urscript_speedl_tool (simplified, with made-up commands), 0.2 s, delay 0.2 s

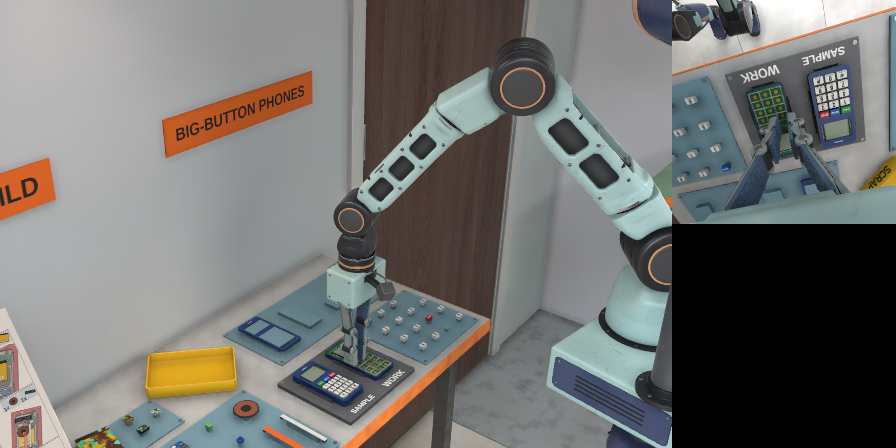R 37 859 1211, 0 100 0, -62 0 -78, 12. Base. Camera 898, 0 44 90, 100 0 0

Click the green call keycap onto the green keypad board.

speedl(in_tool([0.002, -0.001, 0.040, 0.01, 0.01, 0.00]), a=5)
rq_move(255)
set_base([0.000, 0.000, 0.00])
